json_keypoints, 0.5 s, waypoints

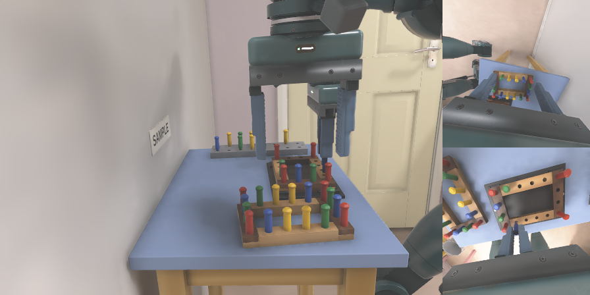R 320 -53 814, 0 0 -100, 0 -100 0, 11. L 399 168 891, 0 1 -100, 100 0 0, 80. Base. Camera 456 524 1001, 9 -95 -29, -99 -7 -7
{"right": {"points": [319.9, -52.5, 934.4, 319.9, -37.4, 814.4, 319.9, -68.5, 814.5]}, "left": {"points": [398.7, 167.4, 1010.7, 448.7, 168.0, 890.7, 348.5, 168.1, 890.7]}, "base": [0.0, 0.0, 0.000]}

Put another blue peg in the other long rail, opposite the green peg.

{"right": {"points": [319.5, -53.6, 926.9, 319.5, -43.8, 806.8, 319.5, -63.9, 806.9]}, "left": {"points": [399.3, 167.4, 1010.7, 449.0, 168.0, 890.5, 348.9, 168.0, 890.8]}}
